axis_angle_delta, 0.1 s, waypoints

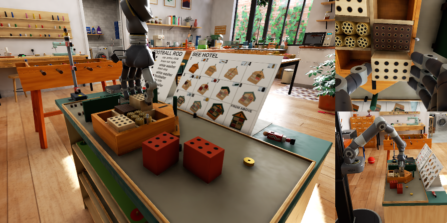R 572 183 126, 0 3 -100, 11 99 3, 76, tips 0 -50 176, 30 47 178, 0 49 178, -30 48 178. Camera 186 -328 309, 67 65 -36, 69 -72 0

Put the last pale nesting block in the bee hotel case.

position: 0.0 0.0 -2.0; rotation: -0.58 0.81 -0.07 0.7; gripper: 6.1; thumb: 0.0 0.7 0.0; index: 0.0 -0.5 0.0; middle: 0.0 -0.3 0.0; ring: 0.0 -0.4 0.0
